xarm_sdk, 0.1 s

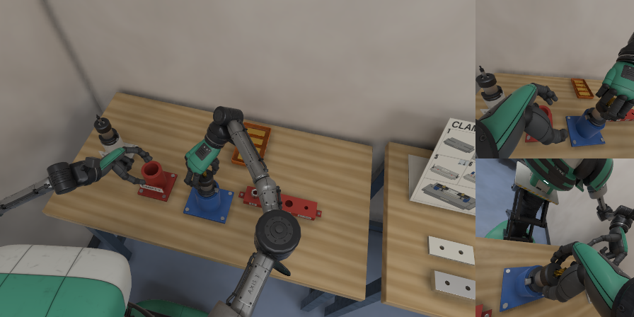R 514 -69 195, 1 2 -100, -82 57 0, 50, tips 15 12 125, 24 77 125, 6 77 125, -10 40 66, -21 39 59. L 481 105 223, 14 -70 -70, -98 -20 0, 62, tips 15 -9 124, 24 -85 125, 6 -85 125, -10 -40 66, -21 -40 60. Base. Camera 93 -269 1046, 51 12 -85, 25 -97 1
right.set_servo_cartesian([513.6, -69.0, 194.9, 179.8, 1.3, -125.0])
right.set_gripper_position(443)
right.move_thumb(14.8, 11.7, 124.6)
right.move_index(23.7, 76.5, 125.3)
right.move_middle(6.4, 77.0, 125.3)
right.move_ring(-10.3, 40.0, 65.9)
right.move_little(-21.0, 39.1, 59.5)
left.set_servo_cartesian([481.1, 105.0, 223.4, -180.0, -45.3, -78.6])
left.set_gripper_position(545)
left.move_thumb(14.9, -8.6, 124.4)
left.move_index(23.6, -85.2, 125.4)
left.move_middle(6.0, -85.1, 125.3)
left.move_ring(-10.1, -40.2, 65.9)
left.move_little(-21.0, -39.5, 59.6)
base.move(0.0, 0.0, 0.0)

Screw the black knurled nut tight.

right.set_servo_cartesian([513.6, -67.8, 195.5, 179.8, 1.3, -141.2])
right.set_gripper_position(413)
right.move_thumb(14.9, 10.6, 124.6)
right.move_index(23.7, 71.5, 125.3)
right.move_middle(6.4, 72.0, 125.3)
right.move_ring(-10.3, 39.9, 65.8)
right.move_little(-21.0, 39.1, 59.2)
left.set_servo_cartesian([480.7, 104.9, 223.5, -179.8, -45.2, -78.8])
left.set_gripper_position(546)
left.move_index(23.7, -85.3, 125.4)
left.move_middle(6.0, -84.9, 125.2)
left.move_ring(-10.2, -40.2, 65.9)
left.move_little(-21.3, -39.6, 58.9)
